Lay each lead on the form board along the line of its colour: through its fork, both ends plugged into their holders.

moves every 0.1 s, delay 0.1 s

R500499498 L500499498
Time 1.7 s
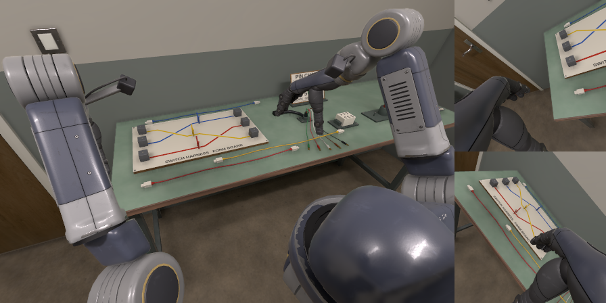C540 R544567365500600500434500575096t515488623i521606624m504606625r487607622l472604602e595575309 L426577340500600500566500424096t515512623i521394624m504394625r487393622l472396602e470579273 E459539

B502497498
B506491493
B512482486
B518473479
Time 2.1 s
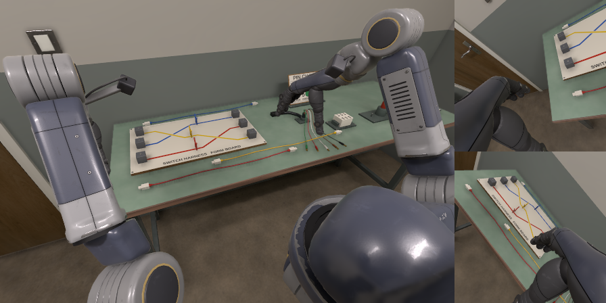C539 R544567365500600500434500575096t515488623i521606624m504606625r487607622l472604602e594575310 L426576341500600500566500424096t515512623i521394624m504394625r487393622l472396602e470579273 E459539

B523464474
B527458469
B530453464
B532449461
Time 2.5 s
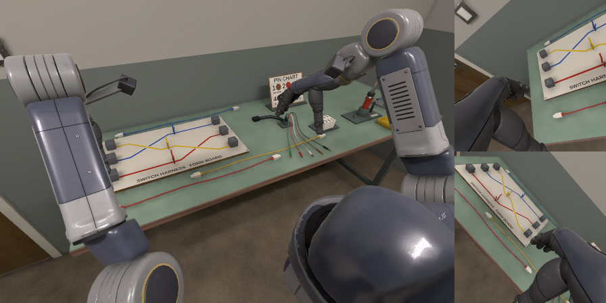C540 R544567365500600500434500575096t515488623i521606624m504606625r487607622l472604602e593575308 L426577341500600499565500424096t515512623i521394624m504394625r487393622l472396602e469579270 E459539

B534446460
B534445459
B534446460
B532449462
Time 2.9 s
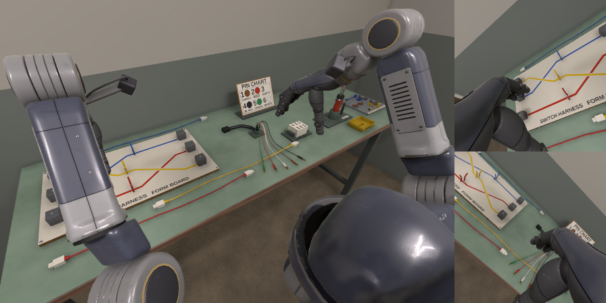C540 R544567364500600500434500575096t515488623i521606624m504606625r487607622l472604602e592575307 L426577340500600499565500424096t515512623i521394624m504394625r487393622l472396602e469579269 E459539

B530453464
B526458468
B522465474
B518473480
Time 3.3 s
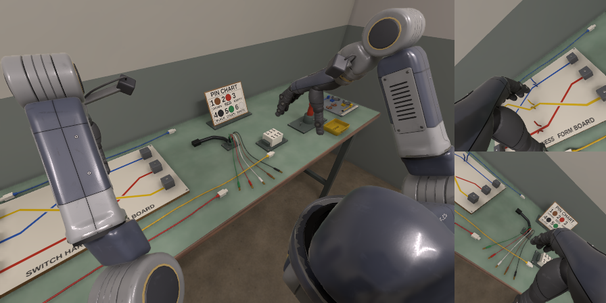C540 R544567364500600500434500575096t515488623i521606624m504606625r487607622l472604602e593574307 L426577340500600499566500424096t515512623i521394624m504394625r487393622l472396602e469579269 E459539

B513482485
R498498497 B507491492
hold
hold
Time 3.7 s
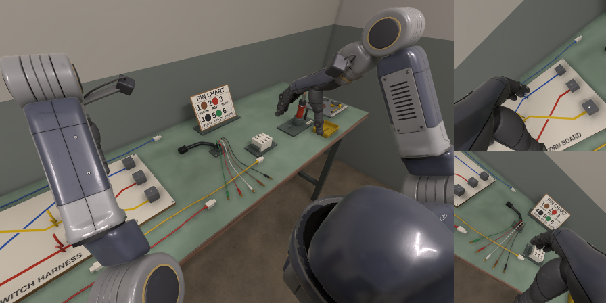C540 R543567364500600500434500575096t515488623i521606624m504606625r487607622l472604602e594574308 L425577339500600499566500424096t515512623i521394624m504394625r487393622l472396602e470579271 E459539

hold
hold
hold
hold
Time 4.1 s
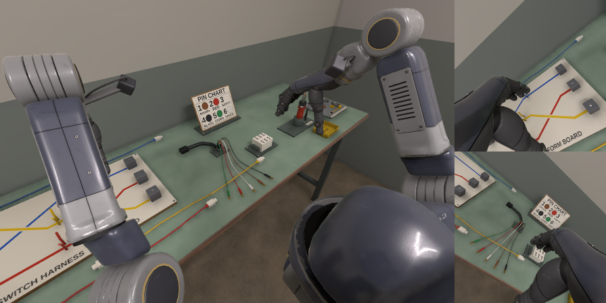C540 R544567365500600500434500575096t515488623i521606624m504606625r487607622l472604602e595574309 L426577340500600499566500424096t515512623i521394624m504394625r487393622l472396602e470579273 E459539

hold
hold
hold
L500500499
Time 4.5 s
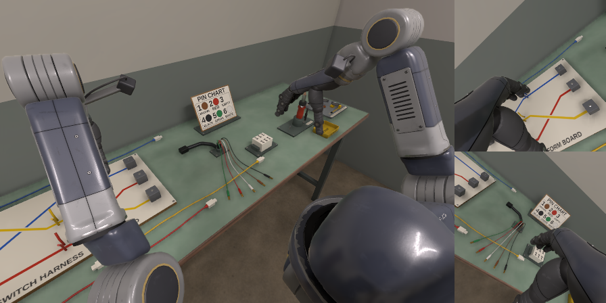C540 R544567365500600500434500575096t515488623i521606624m504606625r487607622l472604602e595574309 L426577340500600499566500424096t515512623i521394624m504394625r487393622l472396602e470579273 E459539

R500497499 L500497499
R500491499e500492501 L500491498e500491500
R500482498e500484500 L500482498e500483500
R500476498e500478501 L500476498e499477501
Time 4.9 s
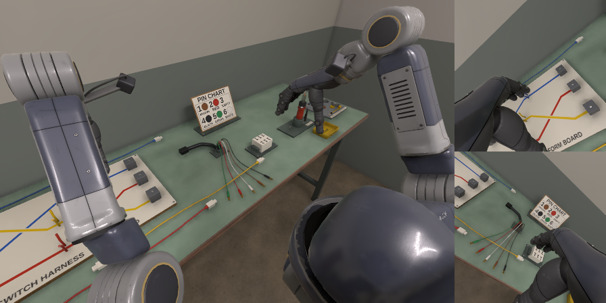C540 R544567364500600500434500575096t515488623i521606624m504606625r487607622l472604602e594574309 L426576340500600499566500424096t515512623i521394624m504394625r487393622l472396602e470578273 E459539

R500476498e499478502 L500476498e499477501
R500478498e499479501 L500478498e499478501
R500479499e500480500 L500479499e500479500
R500481499e500482500 L500481499e500481500
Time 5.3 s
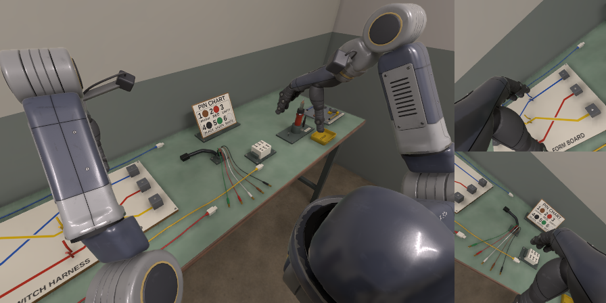C540 R544566365500600500434500575096t515488623i521606624m504606625r487607622l472604602e594574310 L426575340500600499566500424096t515512623i521394624m504394625r487393622l472396602e470579273 E459539

R500486498e500486499 L500487498e501486499
hold
hold
hold
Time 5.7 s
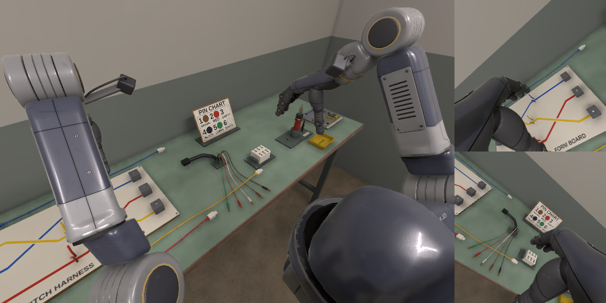C540 R544567365500600500434500575096t515488623i521606624m504606625r487607622l472604602e595574309 L426576340500600499566500424096t515512623i521394624m504394625r487393622l472396602e470579273 E459539

hold
hold
hold
Li499500500m500510500r500504501
Li497500500m500534493r500524499l501512505
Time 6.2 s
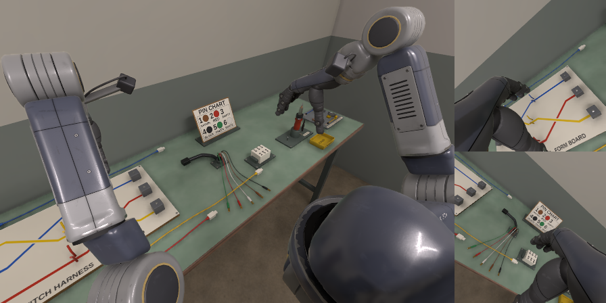C540 R544567364500600500434500575096t515488623i521606624m504606625r487607622l472604602e595574309 L426576340500600499566500424096t515512623i521394624m504396625r488394622l472396602e470579273 E459539

Li495500500m501554471r501558481l504543504
Li495500500m502547457r502558455l507562480
Lm502525463r502535452l505548456
Lm501507481r501509470l502520458
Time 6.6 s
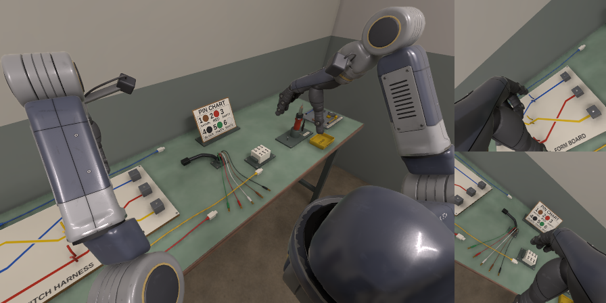C540 R544567364500600500434500575096t515488623i521606624m504606625r487607622l472604602e595574309 L426576340500600499566500424073t515512623i516395624m505453589r489457589l478454594e470579273 E459539

Lm500502493r501501490l501501479
Lm500500495l501499495
Lr500500498l501500498
Lr500500498
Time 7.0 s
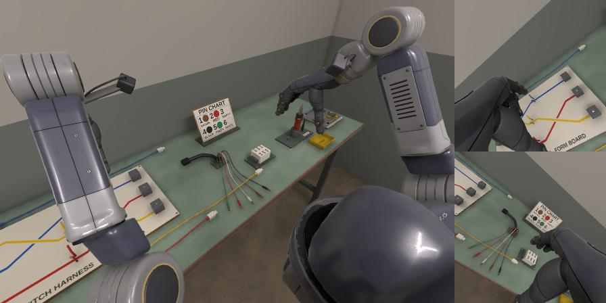C540 R544567364500600500434500575096t515488623i521606624m504606625r487607622l472604602e595574309 L426576340500600499566500424072t515512623i515395624m506456576r490460571l479462563e470579273 E459539

Ri499500500m500490500r500497501 Lr500500498l500500498
Ri497500500m500466493r500476499l501488505 Lr500500498
Ri495500500m501446471r501442481l504457504 Lr500500498
Ri495500500m502453457r502441455l507438480 Ll500499499
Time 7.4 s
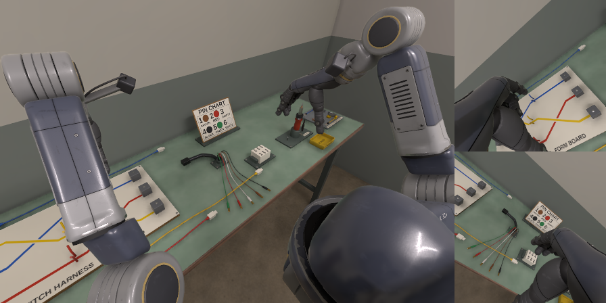C540 R544567364500600500434500575084t515488623i518605624m505568615r487575619l473586609e595574309 L426576340500600499566500424072t515512623i515395624m506456574r490460568l479462560e470579273 E459539

Rm501475463r502465451l505452456
Rm501493481r501491469l502480458 Lr500499499
Rm501498493r501499490l501499479
Rm500500495r501500498l501501495
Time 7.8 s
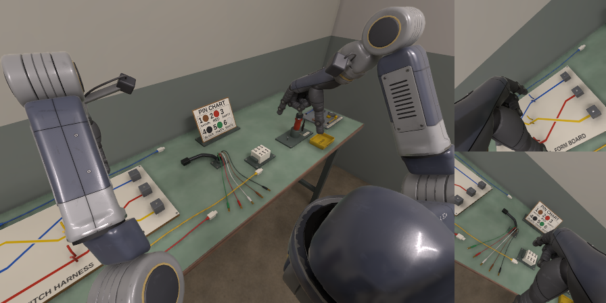C540 R544567364500600500434500575072t515488623i515605624m506544578r490539570l478538563e595574309 L426576340500600499566500424072t515512623i515395624m506456574r490460566l479461560e470579273 E459539

Rm500500496r500500498l501500498
Rr500500498
R498501498t500505502i500490502r500501496l500501497 L499500497t500495502i500511502
R493507497t500512502i500483502l500501498 L494505490t500488502i500518502
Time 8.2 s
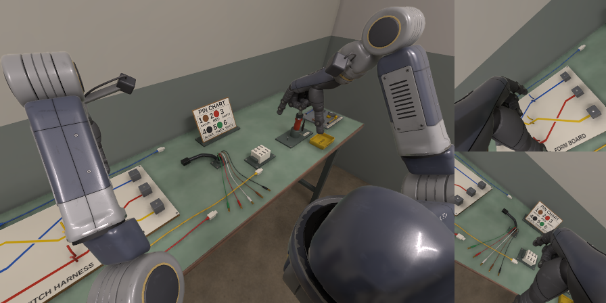C540 R543567364500600500434500575069t515489623i515603624m506544574r490540568l479538561e594574309 L425576340500600499566500424069t515511623i515398624m506456574r490460566l479461560e470579273 E459539

R488514497t500511501i500485501 L488512481t500489501
R481521496t500512500i500489500 L482519472t500488500i500511500
R476526495t500510500i500489500 L478524466t500491500i500510500
R474529494t500511500i500489500e493521499 L476526463t500489500i500511500
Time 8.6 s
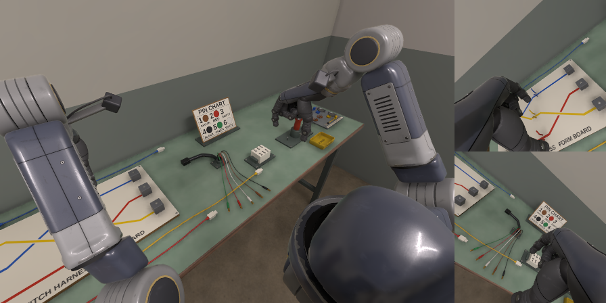C540 R537575364500600500434500575047t515503625i515586626m506544574r490540566l479539560e593579310 L420583331500600500565500424047t515497625i515415626m506456574r490460566l479461560e470585271 E459539

R474531495t500511500i500490500e493520498 L476526462t500489500i500506500
R474531495t500509500i500495500e493520498 L476527462t500491500i500505500
R474530495t500499500i500498500 L476527462t500496500i500501500
R474530495t500509499i501488498m500500499r500500499l500500499 L476526463t500493499i501513498m500500499r500500499l500500499
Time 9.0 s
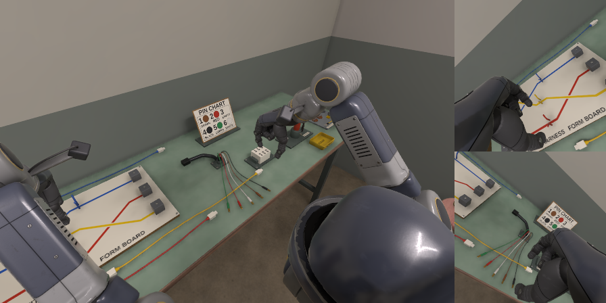C540 R525589362500600500434500575029t515515625i515575626m506544574r490540566l479539560e590588309 L409595315500600500565500424030t515485625i515424626m506456574r490460566l479461560e468599266 E459539

R474531495t500502500i500499500m500500501r500499500l501500500 L476527463t500498500i500502500m500501500r500500499l501500500e493521486
R474531494t500505500m500500501l500500501 L475527462t500495499i500505499m500501500e493520486
R475530494r500500501l500500501 L476526462t499499500i499495500m500500501r500500501l500500501e491520485
R475530495 L476526462t500499500e490520485
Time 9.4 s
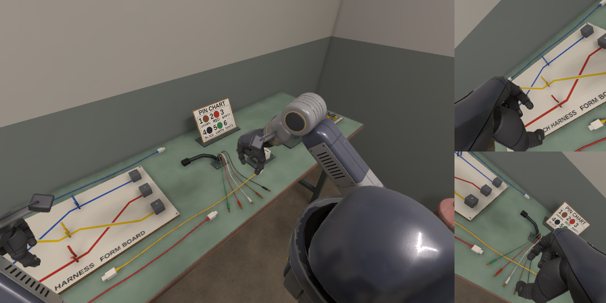C540 R514604360500600500434500575025t515519625i515573626m506544575r490540566l479539560e585597309 L398608298500600500566500424022t515480624i515430625m506457574r490460566l479461559e464609259 E459539

R474530495 L475527462e489518485
R474531495 L476527463
R474531495 L476527463
R474530495 L476527462
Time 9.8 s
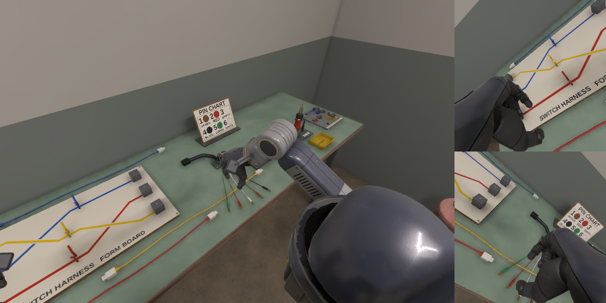C540 R502618359500600499434500575024t515520625i515574626m506544575r490540567l479539560e580606308 L388620282500600500565500424024t515480624i515426625m506457575r490460567l479461560e460617252 E459539

R474530495 L476527463
R476533496e487514496 L477529464501500500500e491512484
R477535496e488514494 L478532467
R481536496e488515490 L481534471
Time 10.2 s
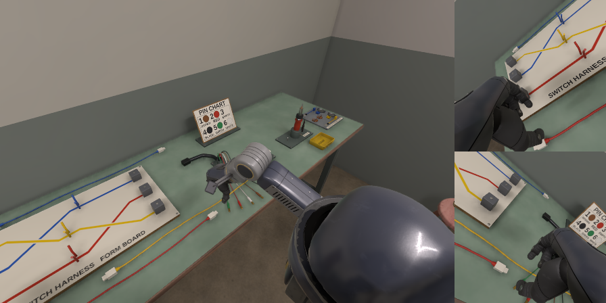C540 R491633357500600499434501575024t515520625i515574626m506544575r490540567l479539560e573613307 L377633266500600500565500424024t515480624i515426625m506457575r490460567l479461560e455624244 E459539

R484534496e489514489 L485534476
R489526497e492510491 L490527483
R494517498e495507494 L495517490
R498508499 L498508496
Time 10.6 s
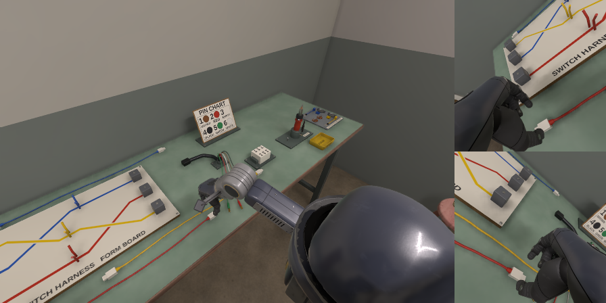C540 R485646356500600500434500575024t515520625i515574626m506544575r490540567l479539560e569619303 L371646257500600500565500424024t515480624i515426625m506457575r490460567l479461560e454628237 E459539

L500502498
hold
hold
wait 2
R501498498
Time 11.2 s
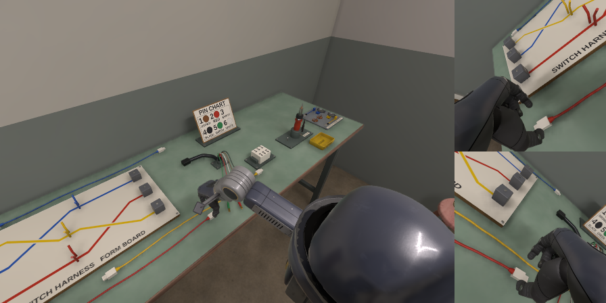C540 R484648356500600500434500575024t515520625i515574626m506544575r490540567l479539560e568620302 L371647257500600500565500424024t515480624i515426625m506457575r490460567l479461560e454629235 E459539

hold
hold
R500501499t500502500i500498500 L501501499t500499500
R500510500t500506500i500494500 L501509499500499500500t500495500i500504500
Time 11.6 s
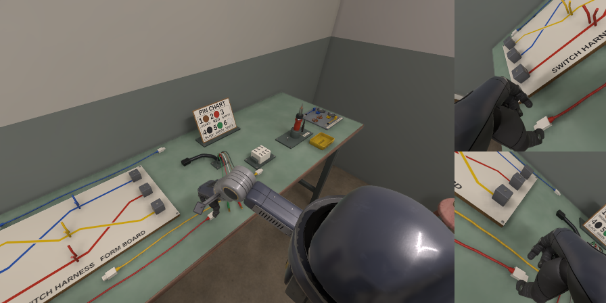C540 R485647356500600500434500575024t515520625i515574626m506544575r490540567l479539560e568620302 L371647257500600500565500424024t515480624i515426625m506457575r490460567l479461560e454629235 E459539

R501519501t500506500 L502519499
R501522500t500506500i500494500 L502522499500499500500t500496500i500504500
R500519499501499500500t500505500i500494500 L501520499t500496500i500504500
R500512500t500505500i500494500 L500513499t500496500
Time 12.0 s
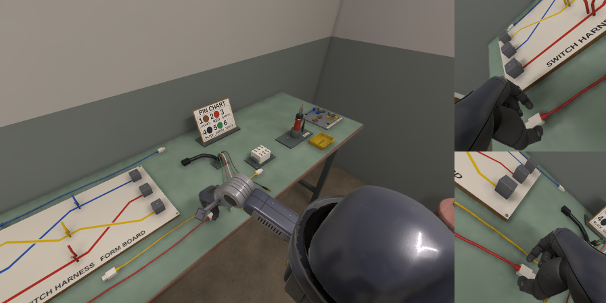C540 R485655356500600500434500575013t516527625i515567626m506544575r490540567l479539560e568622298 L372655257500600500567500425017t515475624i515429625m506457575r490460567l479461560e457631230 E459539

R500506500t499505500i500494500 L500506499t500496500i500504500
Rt499505500i500493500 Lt500496500i500504500
Rt500505500 L501500499t500496500i500504500
Rt501506498i501493498m500500499r500500499l500500499 Lt500496500i500504500
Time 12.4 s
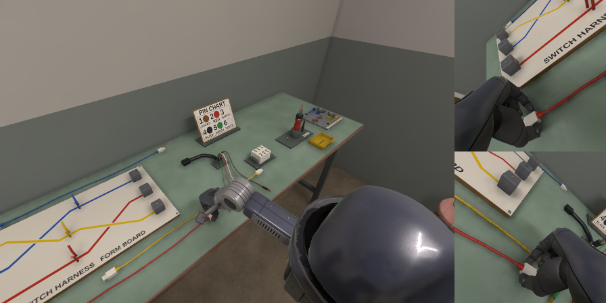C540 R485658357500600500434500575006t515531625i515561627m506544575r490540567l479539560e568622297 L372658257500600500567500425010t516470624i515434625m506457575r490460567l479461560e458632227 E459539

Rt501513496i502487495m500500497r500500497l500500497 Lt499496500i500504500
Rt502518493i503482492l501500497 Lt499496500i500504500
Ri503483493m500500497r500500497 Lt500499500i500501500r500500499
Rt502519494i503482494m500500497r500500497l501501497 Lt501493498i501507498m500500498r500500498l500500499
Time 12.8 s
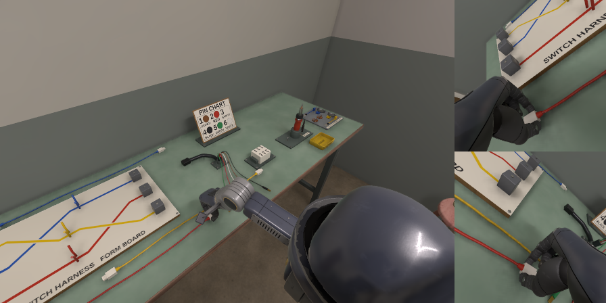C540 R485658357500600500434500575004t515532624i516559625m506544572r490540564l479539557e567622297 L372658257500600500567500425006t515467625i515437626m506457575r490460567l479461560e458632227 E459539

Ri503482494m500500497r500500497 Lt501487496i502513496m500500497r500500497l501500497
R500497499m500500497r500500497l500500498 L500498499t502484494i503516494m500500497r500500497
R498490500m500500497r500500497l500500498 L498491501m500500497r500500497l501500497
R495481501500501500500 L495481502t501483494i502516494m500500497r500500497
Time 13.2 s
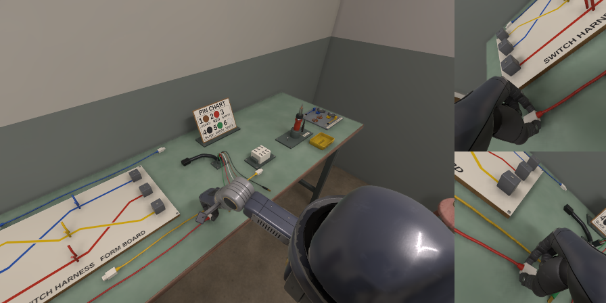C540 R485657357500600500434500575004t515532625i516560626m506544568r490540560l479540554e568622297 L372657257500600500567500425003t515466624i516438625m506456572r490460563l479461557e458632227 E459539

R492472503m500500497r500501498l500501498e496491523 L492471503i502516495m500500497r500500497l500500498e485488529
R491465505e496487530 L490465504m500500497r500500497l500500498e481484533
R490462505m500500497r499501498l500501498e493485532 L488463505e477482532
R487463506e489483533 L486463506t502483494m500500497r500499497l500499498e474480529
